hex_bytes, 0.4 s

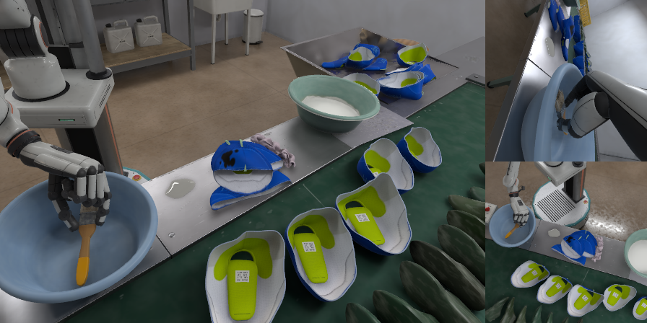R -316 581 467, 20 82 -53, 97 -9 24, 20, tips 18 36 176, 22 90 178, 9 64 89, -15 61 79, -31 60 72. Camera 1447, 4 64 77, 100 -6 0

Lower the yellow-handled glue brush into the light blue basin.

8F87D6979800800800F798008207F38107D77F1800800800800800800800800800
